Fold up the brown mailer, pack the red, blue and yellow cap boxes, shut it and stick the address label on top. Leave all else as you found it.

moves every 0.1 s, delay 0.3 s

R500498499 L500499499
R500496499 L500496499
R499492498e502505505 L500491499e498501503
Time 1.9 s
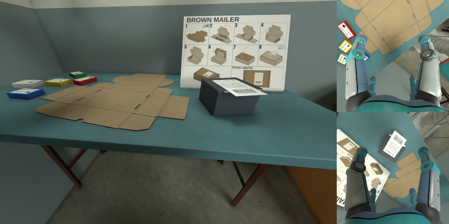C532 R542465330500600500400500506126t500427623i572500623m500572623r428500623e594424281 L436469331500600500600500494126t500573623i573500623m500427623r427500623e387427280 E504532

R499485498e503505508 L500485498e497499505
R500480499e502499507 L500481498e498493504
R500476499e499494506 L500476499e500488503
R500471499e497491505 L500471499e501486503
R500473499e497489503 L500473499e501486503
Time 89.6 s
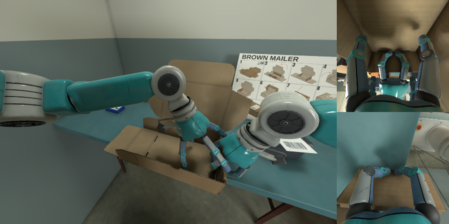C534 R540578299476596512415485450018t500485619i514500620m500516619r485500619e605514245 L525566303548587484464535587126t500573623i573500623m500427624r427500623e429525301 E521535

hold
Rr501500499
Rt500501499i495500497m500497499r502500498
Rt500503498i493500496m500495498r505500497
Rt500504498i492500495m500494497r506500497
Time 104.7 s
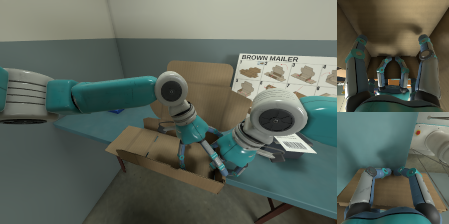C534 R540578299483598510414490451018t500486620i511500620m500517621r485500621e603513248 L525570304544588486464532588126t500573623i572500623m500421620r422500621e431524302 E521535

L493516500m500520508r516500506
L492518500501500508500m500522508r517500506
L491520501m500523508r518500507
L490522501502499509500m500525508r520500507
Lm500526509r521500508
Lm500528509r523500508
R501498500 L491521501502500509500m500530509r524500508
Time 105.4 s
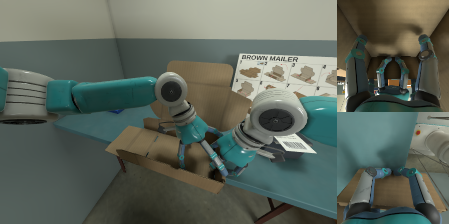C534 R540578299483598510414490451018t500486620i511500620m500517621r484500621e603513248 L525570304545588485464533588126t500573623i572500623m500420620r421500620e430524302 E521535

Lm500531509r526500508
Lm500533509r527500508
R500499501 Lm500534509r528500508
Lm500535509r529500508
Lm500536509r529500508
Lm500537509r530500509
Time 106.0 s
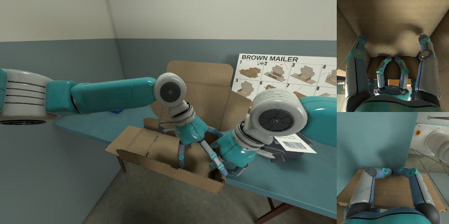C534 R540578299483598510414490451018t500486620i511500620m500517621r484500621e603514248 L525570304545588485465533588126t500573623i572500623m500421620r422500621e430524302 E521535

Rr505500498 Lm500538509r531500509
R500499500i498500499m500498499r502500499 Lm500539509r532500509
Rt500499500i501500500m500501500r499500500 L490522501m500540509r533500509
R501498500t500498500i502500500m500502500r498500500 Lm500541509r534500508
Rt500496500i503500500m500503500r497500500 Lm500542509r535500508
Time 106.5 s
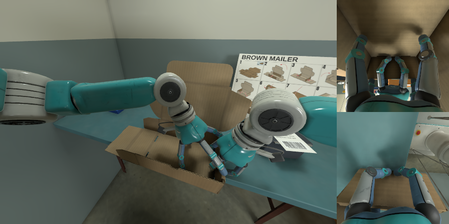C534 R540578300483598510414490451018t500486620i511500620m500518621r484500621e603514248 L525570304546588485465533588126t500573623i572500623m500422621r423500621e430524302 E521535

Ri504500500m500503500r497500500 Lm500543509r536500508
Ri503500500 Lm500544508
R500500501 Lm500545508r537500508
hold
Lm500545508r538500507
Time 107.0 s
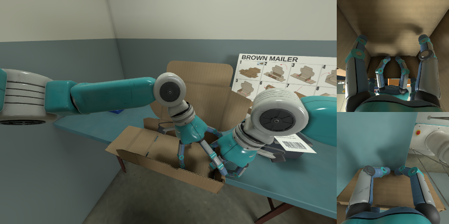C534 R540578299483598510414490451026t500482620i516500620m500522621r480500622e603513248 L525570304546588485465533588126t500573623i572500623m500423621r424500622e430524302 E521535

Lm500546507r539500507
Lr539500507
Lm500546507r539500507
Lm500546507r540500507
Lm500547507
Lr541500507
hold
Rt500497502i505500502m500500501r498500501 Lr542500506
R500500502t500496502i506500502m500501501r497500501
Rt500495502i506500502m500501501 Lr543500506
R500500502i504500501m500501501r498500501
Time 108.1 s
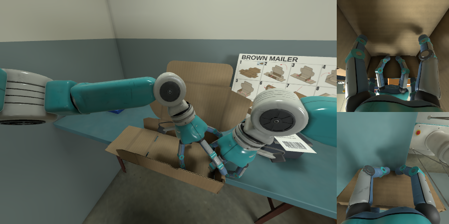C534 R540578299483598510414490451027t500482621i517500621m500522621r480500622e603514248 L525570304546588485465533588126t500573623i572500623m500424622r425500622e430524302 E521535

Ri503500501m500501501 Lr543500506
hold
Rt500493500i508500500m500507500r493500500 L491520500t500493499i493500500m500526504r523500503
R500499501t500484500i516500500m500515500r484500500 L492512500501499508500t500488500i488500500m500520502r518500502
Rt500478500i523500500m500523500r477500500 L495502499501500505500t500489500i489500500m500517502r516500502
R500498500t500475500i532500499m500526500r473500500 L499489498500500502500t500491500i489500500m500518503r518500503
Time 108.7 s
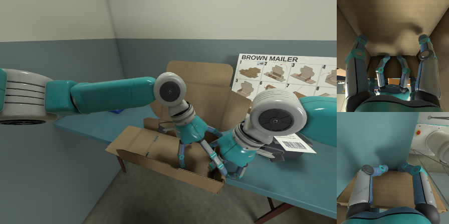C534 R540578300483598510414490451036t500475623i525500623m500525623r476500623e603514248 L525570304545588485465533588126t500571624i570500623m500424621r425500622e430524302 E521535

Rt500477500i541500497m500528500r472500500 L498478499501499501500t500494500i489500500m500518503r518500503
R501499499t500479500i542500494m500522499r477500499 L487472502506499501500t500495500i489500500m500515501r510500501
R501496499i525500496m500515499r483500498 L471472506511498503500i489500499m500501500r499500500
R500483500i501500501r490500498 L457477510515497506500t500497500i496500500
R499471499i491500504m500502500r498500500 L452482513516496507500t500495499i495500500m500495500
